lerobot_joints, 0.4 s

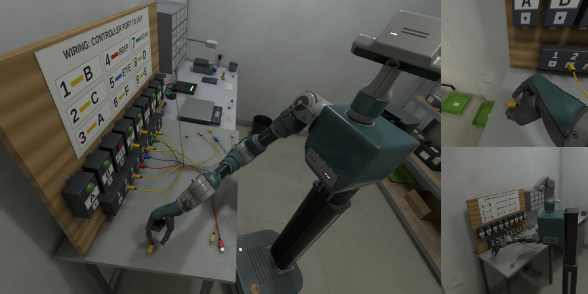R joints 24 19 -39 96 3 -59 87, 614 -8 847, 29 53 -80, 88 -48 0, 15, tips 15 26 125, 15 68 126, 7 43 74, -10 40 66, -21 39 60. Torso joints 731. Base. Camera 610 337 1562, -32 -69 -65, -94 30 15
{"j1.pos": 24.4, "j2.pos": 19.2, "j3.pos": -39.3, "j4.pos": 95.9, "j5.pos": 3.1, "j6.pos": -59.0, "j7.pos": 86.6, "grip.pos": 16, "thumb_x.pos": 15.1, "thumb_y.pos": 25.5, "thumb_z.pos": 124.6, "index_x.pos": 15.2, "index_y.pos": 68.5, "index_z.pos": 125.8, "middle_x.pos": 6.6, "middle_y.pos": 43.2, "middle_z.pos": 74.4, "ring_x.pos": -9.6, "ring_y.pos": 40.2, "ring_z.pos": 66.5, "little_x.pos": -20.9, "little_y.pos": 38.8, "little_z.pos": 59.7, "t1.pos": 730.9, "forward.pos": 0.0, "left.pos": 0.0, "turn_left.pos": 0.0}

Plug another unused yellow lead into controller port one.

{"j1.pos": 24.4, "j2.pos": 19.6, "j3.pos": -39.6, "j4.pos": 95.1, "j5.pos": 4.2, "j6.pos": -57.4, "j7.pos": 85.6, "grip.pos": 16, "thumb_x.pos": 15.0, "thumb_y.pos": 24.8, "thumb_z.pos": 124.7, "index_x.pos": 15.0, "index_y.pos": 68.2, "index_z.pos": 125.8, "middle_x.pos": 6.6, "middle_y.pos": 43.3, "middle_z.pos": 74.6, "ring_x.pos": -9.6, "ring_y.pos": 40.3, "ring_z.pos": 66.4, "little_x.pos": -20.6, "little_y.pos": 38.7, "little_z.pos": 59.8, "t1.pos": 730.9, "forward.pos": 0.0, "left.pos": 0.0, "turn_left.pos": 0.0}
